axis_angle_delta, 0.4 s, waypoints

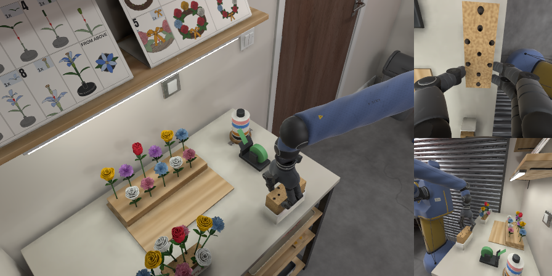R 687 -150 119, 0 -3 -100, -99 -16 0, 50, tips 0 -46 176, 15 27 178, -15 27 178. Base. Camera 176 380 1156, 62 -31 -72, -50 -86 -6

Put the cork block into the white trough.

position: 0.0 0.0 -1.0; rotation: -0.65 -0.75 -0.13 0.2; gripper: 3.5; thumb: 0.0 2.5 -0.5; index: 0.0 -1.9 -0.6; middle: 0.0 -1.9 -0.6
base: 0.0 0.0 0.0
